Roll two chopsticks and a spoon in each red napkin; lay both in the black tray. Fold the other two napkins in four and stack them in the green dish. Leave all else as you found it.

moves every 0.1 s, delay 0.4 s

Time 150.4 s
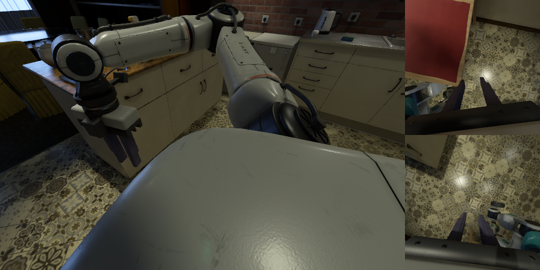C543 R450589317500600500595500468036e516519359 L402590185500600500403500526045e432515120 E429543

L500500499 B509501582
B509501583
B509501584
B509501584
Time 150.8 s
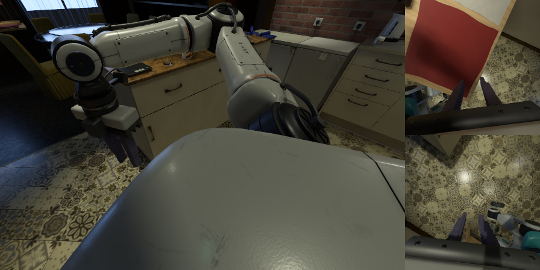C543 R450589317500600500595499469036e512519359 L402590185500600500403500526045e434515117 E429543

B508501584
B508500583
B509500582
B509501580
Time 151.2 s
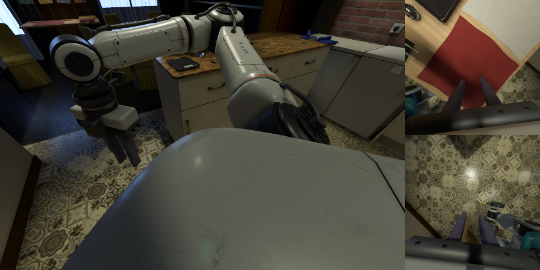C543 R450589317501600500595499469036e512519359 L402590185500600500403500526045e435516117 E429543

B508501578
B508501575
R501500500 B507500572
L500500501 B507500568
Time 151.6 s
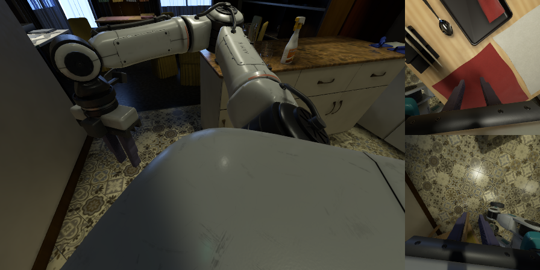C543 R450589317501600500595499469036e512518359 L402590185500600500403500526045e435515117 E429543

B507500563
B506501558
B505501553
B505500548
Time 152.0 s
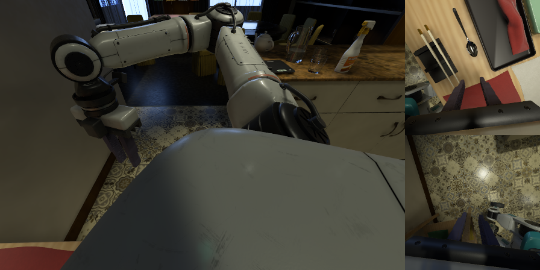C543 R450589317501600500595499469036e512519359 L402590185500600500403500526045e435515117 E429543

B505500542
R501500501 L500500501 B504500535
B503500529
B502500523
